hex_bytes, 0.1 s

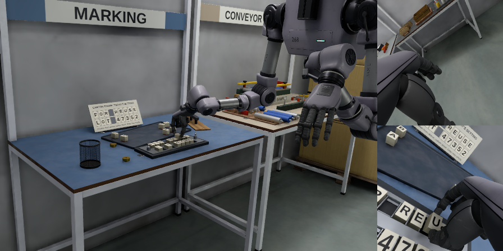R -22 451 1534, 0 100 0, -65 0 76, 13, tips 15 27 124, 22 66 125, 5 45 63, -12 43 56, -28 40 51. L 328 240 861, 0 100 0, 60 1 80, 96, tips 15 12 123, 26 -105 124, 5 -106 125, -16 -106 122, -40 -102 103. Base. Camera 501, 1 26 97, 100 -5 0

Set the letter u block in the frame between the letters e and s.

7FE800823800800800FFF800800800800800800800800800800800800800800800800800800800800800000800800800800800800800800800800800800800800800800800800
